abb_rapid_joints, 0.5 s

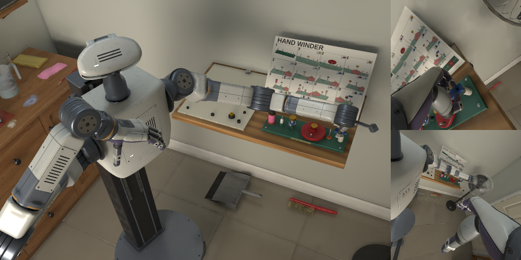R joints -67 130 126 118 -49 89 -172, 299 -118 458, -1 0 -100, 18 98 0, 96, tips 15 -12 123, 21 106 124, 4 106 125, -13 107 122, -28 104 102. L joints 44 51 -22 60 11 -109 83, 493 663 55, -18 -1 -98, 30 -95 -4, 7, tips 18 -31 107, 18 -62 108, 7 -44 68, -10 -41 60, -21 -40 54. Torso joints 695. Base. Camera 935 -439 1186, -55 46 -70, 70 71 -9
T_ROB_R: MoveAbsJ [-66.5,129.7,126.1,118.1,-48.5,88.6,-172.2], vmax, fine, tool0;
T_ROB_R: g_MoveTo 96.0;
T_ROB_R: Set_thumb [15.0,-12.0,123.1];
T_ROB_R: Set_index [21.1,105.6,124.2];
T_ROB_R: Set_middle [4.0,106.3,125.3];
T_ROB_R: Set_ring [-12.5,106.7,121.6];
T_ROB_R: Set_little [-28.1,104.4,102.2];
T_ROB_L: MoveAbsJ [43.9,51.0,-21.5,59.8,11.3,-108.5,83.2], vmax, fine, tool0;
T_ROB_L: g_MoveTo 7.4;
T_ROB_L: Set_thumb [17.7,-30.7,106.6];
T_ROB_L: Set_index [17.8,-62.0,107.8];
T_ROB_L: Set_middle [6.5,-44.2,67.6];
T_ROB_L: Set_ring [-10.0,-41.2,60.0];
T_ROB_L: Set_little [-21.2,-40.0,54.3];
Set_torso [694.6];
Set_base [0.0,0.0,0.0];

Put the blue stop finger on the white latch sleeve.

T_ROB_R: MoveAbsJ [-66.5,129.8,126.0,118.1,-48.6,88.5,-172.2], vmax, fine, tool0;
T_ROB_L: MoveAbsJ [43.1,50.3,-21.5,58.6,11.1,-106.9,83.7], vmax, fine, tool0;
T_ROB_L: g_MoveTo 4.7;
T_ROB_L: Set_thumb [17.7,-31.8,105.7];
T_ROB_L: Set_index [18.1,-58.9,106.6];
T_ROB_L: Set_middle [6.6,-44.2,67.7];
T_ROB_L: Set_ring [-10.1,-41.2,60.0];
T_ROB_L: Set_little [-20.7,-39.9,54.3];
